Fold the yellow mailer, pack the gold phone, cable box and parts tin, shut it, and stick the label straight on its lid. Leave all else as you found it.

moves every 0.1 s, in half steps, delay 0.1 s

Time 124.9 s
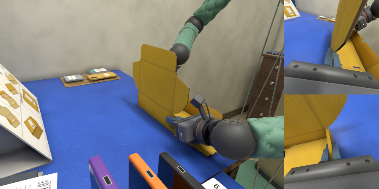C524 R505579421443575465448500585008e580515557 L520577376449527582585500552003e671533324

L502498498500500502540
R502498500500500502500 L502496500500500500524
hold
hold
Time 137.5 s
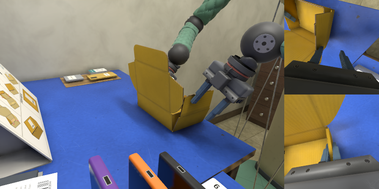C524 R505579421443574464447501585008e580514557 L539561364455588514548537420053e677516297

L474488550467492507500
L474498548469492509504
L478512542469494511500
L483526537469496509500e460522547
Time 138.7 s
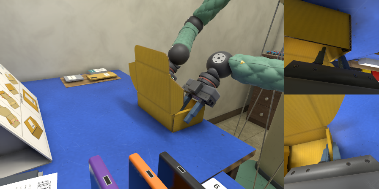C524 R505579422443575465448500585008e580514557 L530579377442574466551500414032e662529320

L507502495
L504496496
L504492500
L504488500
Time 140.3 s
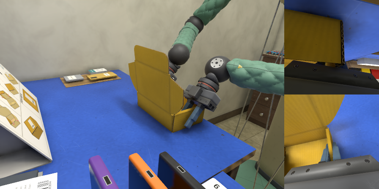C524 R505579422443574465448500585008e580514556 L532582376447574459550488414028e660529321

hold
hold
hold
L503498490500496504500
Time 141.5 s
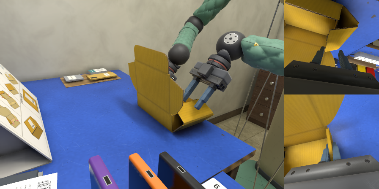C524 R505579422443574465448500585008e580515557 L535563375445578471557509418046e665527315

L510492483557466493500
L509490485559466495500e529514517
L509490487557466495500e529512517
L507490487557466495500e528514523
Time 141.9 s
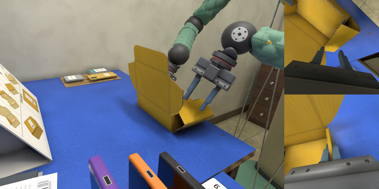C524 R505579422443574465448500585008e580515557 L537562372454588493575535444046e673530319

L507488487559466495500e530518527
L507488487559466493500e530520529
L505486486557466495500e527518533
L503486486557466495500
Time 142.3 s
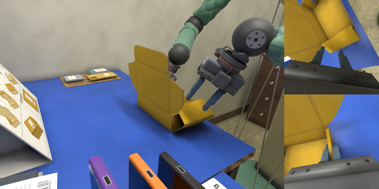C524 R505579421443574465448500585008e580515557 L538559369457588520587547482046e680533324

R502498500 L505486486559466495500
L505484484559466493500
L503482484557466495500
L501482484557466495500
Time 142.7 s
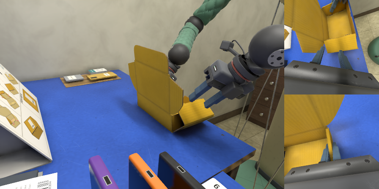C524 R505579422443574465448500585008e580515557 L538557366452576544588541524046e688537332

L501484484557466495500
L502482482559464495500
L498480478559466495500
L475482466553472495500
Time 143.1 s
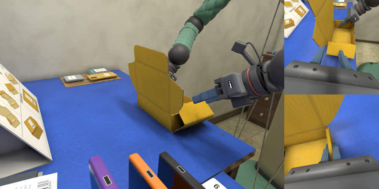C524 R505579421443574465448500585008e580515557 L538553363442557559579520559046e694542344

L446484453543480494500
L418490455526500496500
L407494464510518499500
L436496476502516500500
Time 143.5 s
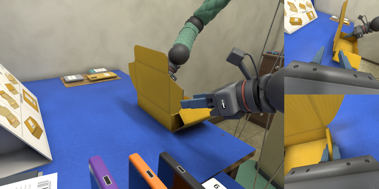C524 R505579422443574465448500585008e580515556 L525551354439542567574500567046e684543349

L477496490
hold
L508492503498500502500
hold
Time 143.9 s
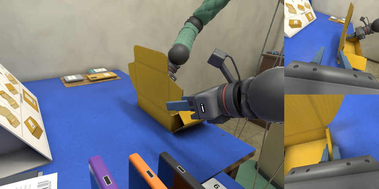C524 R505579421443574465448500585008e580514557 L520551352443542570578500563046e673541344

L498498504500504500500
L483500531500516500500
L475500558500526500500
L499502562500522500500
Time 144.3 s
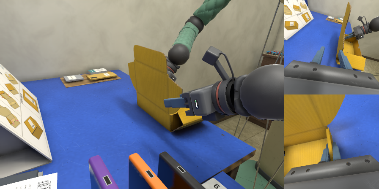C524 R504579423442574467450499586008e580515557 L518550356448542575582500557046e670540344

L529504557
L551500541
L548500546
L524498552
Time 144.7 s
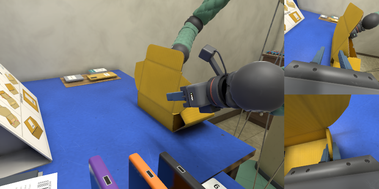C524 R505579422443574464447500584008e580514557 L523551366454542578586500551046e671541345

L498500564
L468502567
L452502564502500500483
L462500541
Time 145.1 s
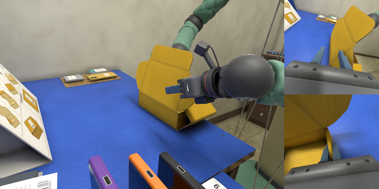C524 R505579422444574462444501583009e580513559 L521551377454543578586501551045e672542350

L486498517502498500460
L504498502500498500468
L510498501
L508498503
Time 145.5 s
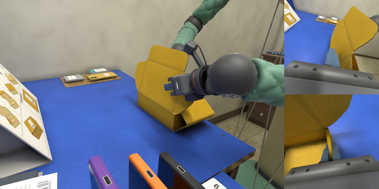C524 R505579422443574464446500584008e580514557 L517551379454543578586501551000e668542352

hold
hold
hold
hold
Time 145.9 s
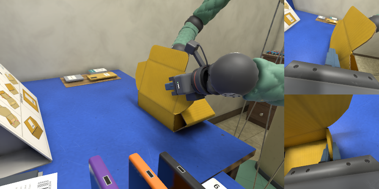C524 R505579422443574464447500585008e580514557 L518551380454543578586501551000e668542352

L528498456481506508500
L556498411458514518540
L570500388444522525540
L567508403444526525540
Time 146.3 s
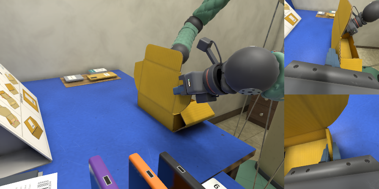C524 R505579421443574464447500585008e580514557 L524551368455553572589517543004e672541344

L554518432444528525531
L546530460442532525500
L538534479444534525500
L535536485443534527500
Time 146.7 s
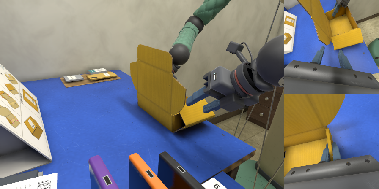C524 R505579421443574465448500585008e580514557 L535556356457572555588546510046e683535326

L531536495449532532500
L528534502454534540500
L519530516468532549500
L514528527477532556500
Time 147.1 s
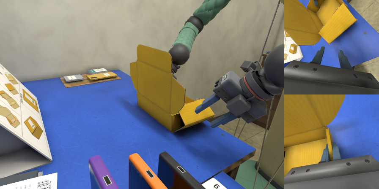C524 R505579421443574465448500585008e580514557 L541564355449576540572563471046e692531318

L509526537487532561500
L504524541491530559500
L490526545495518538500
L476524546
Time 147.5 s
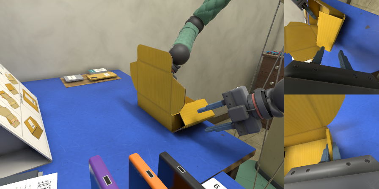C524 R505579421443574465448500585008e580515557 L541570364430554546531582451046e704530318

L479514536
L493504515
hold
hold
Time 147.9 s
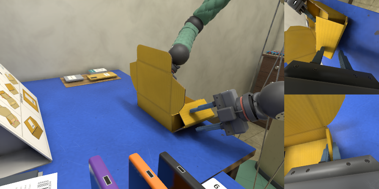C524 R505579421443574465448500585008e580514557 L538573368430554547531582451046e701532322

L502496500500500502500
L502498500
L497500506
L493500515
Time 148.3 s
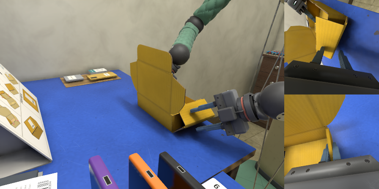C524 R505579421443574465448500585008e580515557 L538573368430553547530582451046e701532322

L488496525494496499503
L485488529482488498500
L485480531472484500507
L485480531468482497500
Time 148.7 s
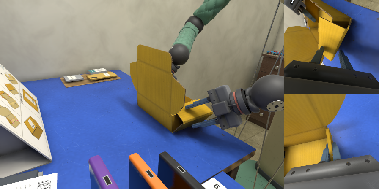C524 R505579421443574465448500585008e580514557 L535572373428557539533578447053e700535328

L483486529468484497503
L483492529466486495500
L488500521466488495500
L493502515466488495500
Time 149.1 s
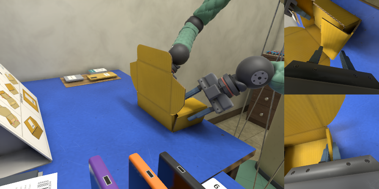C524 R505579422443574465448500585008e580514557 L532570379426566516541563434056e697543347

L497504510466490493500
L499506506467492491500
L502508502467496489495
L502508502467496489500
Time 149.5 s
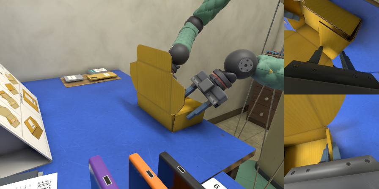C524 R505579422443574465448500585008e580514557 L531571381430571495548543424056e694546360

L502510498467496489491e468504517
L504514498467496489500
L505520494467498485490
L507528495469500483493
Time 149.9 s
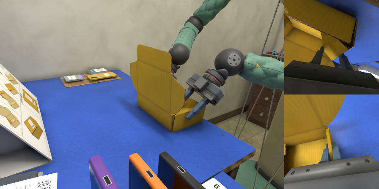C524 R505579422443574465448500585008e580514557 L531575380437573474553516417037e688547365

L509530491475500484495
L514526483483500488500
L512514483493500493466
L507502491498500498500
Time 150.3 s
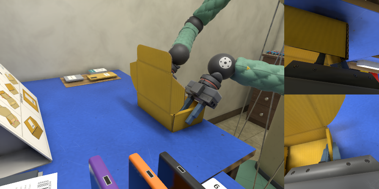C524 R505579422443574465448500585008e580515556 L533580378443574464553501415022e686547366

L504492498
L502488500
L502488500
hold
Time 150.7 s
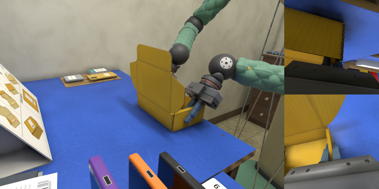C524 R505579422443574464448501585008e580514557 L533579378443574464553500415009e686547365

hold
hold
L496500496502502502507
L491506493502504502500
L493512493
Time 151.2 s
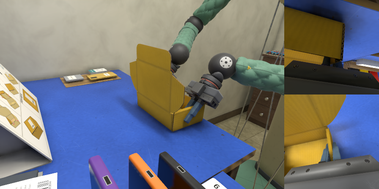C524 R505579422443574465448501585008e580515557 L533579377443574464552499415009e686547365

L498516496
L502520496
L502526496
L502530496498498498500e490500497
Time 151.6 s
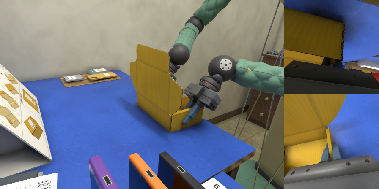C524 R504579422442574466449499586008e580515556 L532581377441573466551500414010e686546364

L502530496498498496500
L502528496
hold
hold
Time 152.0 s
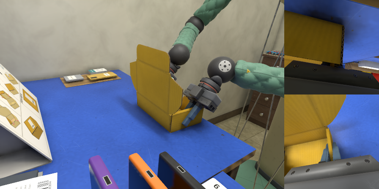C524 R505579422442574466449500586008e580515556 L532582377443575466550499414010e685546363

hold
hold
hold
hold
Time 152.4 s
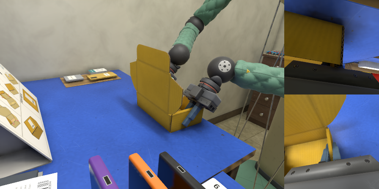C524 R505579422442574466449500586008e580515556 L532582377443575466550499414009e685546363

hold
hold
hold
hold
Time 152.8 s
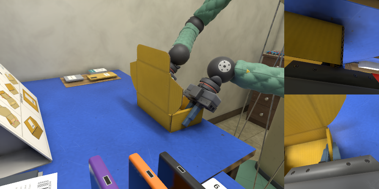C524 R505579422442574466449499586008e580515556 L532582377443575466550499414009e685546363

hold
hold
L501522494
hold
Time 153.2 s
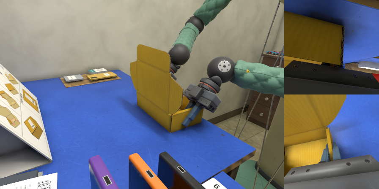C524 R505579422442574466449499586008e580515556 L532582377443575466551499414009e685546363

hold
hold
L503522490490498499510
L505522488482498494513
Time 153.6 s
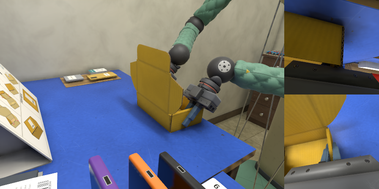C524 R505579422442574466449499586008e580515556 L532582377443575466551499414009e684546363

L507522485479498492500
L508520483479496492500
L505518486484496497500
L503514490492498501504
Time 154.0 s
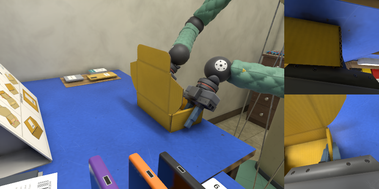C524 R504579422442574466449500586008e580515556 L533583376448575459550488414023e682546363

L498502496501498508500
L496488500509498515500
L496478504513500517500
L498472504513500515500
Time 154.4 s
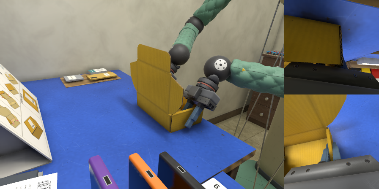C524 R505579421442574466449500586008e580515556 L532581376446575462551493414027e684547364

L502478504509500509500
hold
hold
hold
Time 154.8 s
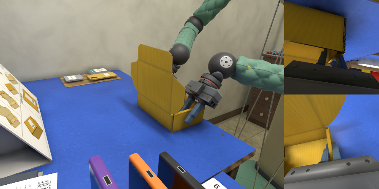C524 R505579422443574465448500585008e580515556 L532578377442574466551500414027e685547364

hold
hold
L502500496
hold
hold
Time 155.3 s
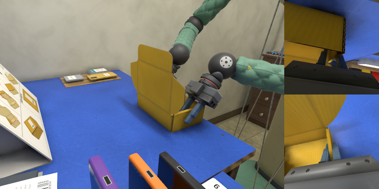C524 R505579422443574465448500585008e580515556 L532578377442574466551500414027e685546364

hold
R502502500500500500507
R500506500500502500500
R500514500
R500522500 L502500498
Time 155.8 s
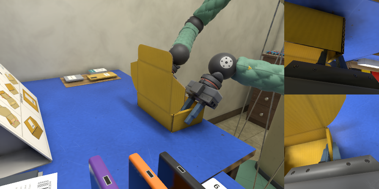C524 R505579422443574465448500586009e580515556 L532578377442574466551500414027e686546364

R500528500
R500532500
R500532502502500500500
R500526502504500500500
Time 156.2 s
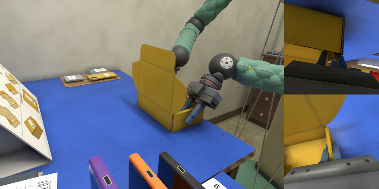C524 R505582422442574465448500586009e581516555 L532579377442574466551500414027e685546364

R500524502
R500522502502500502507
hold
R500520502502500504510
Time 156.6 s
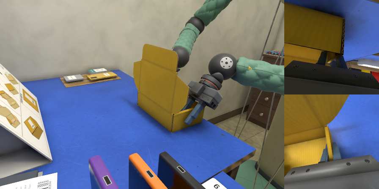C524 R505582422443575466448499586010e580516555 L532579377442574466551500414027e685546364

R497518506507500509504
R495516508511500513500
R493514507513500515500
R493514509513500515508
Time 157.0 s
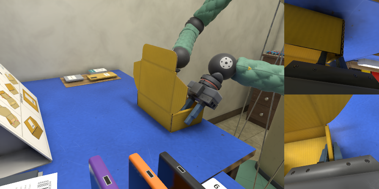C524 R504583422441576471448492585014e580516554 L532579377442574466551500414027e685546364

R493514509509502513500
R495512506501502508511
R500500498492502503500
R505486492484500499500e501496510
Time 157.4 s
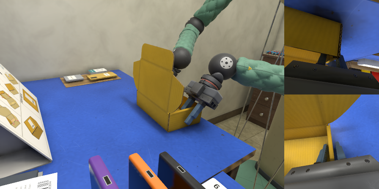C524 R504583423440576474449488585025e580516553 L532579377442574466551500414027e685546364

R505476490480500496500
R505474492480500494500
R507482495
hold
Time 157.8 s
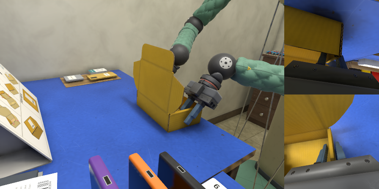C524 R504579422443575466448499586025e580515556 L531579377442574466551500414027e685547364

hold
hold
hold
hold
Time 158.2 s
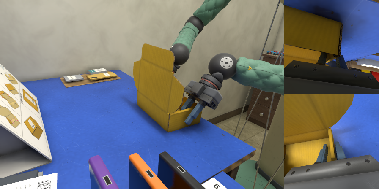C524 R504579422442574466448499586025e580515556 L532579376442574466551500414027e686547364

R502498502500506500494 L492474497500504500504e481496484
R500498504500510500474 L488450495500508500500e474494474
L503428494500508500500e484494475
L524424496506504501516e506498482
